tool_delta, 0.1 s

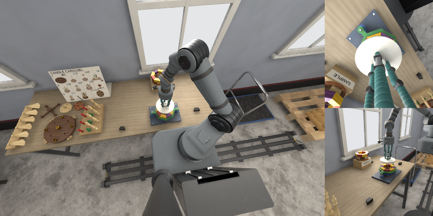R 22 757 429, 0 100 1, 20 1 -98, 34. Base. Camera 936, 0 89 46, 100 0 0

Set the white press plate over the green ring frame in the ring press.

R496507507499500499494
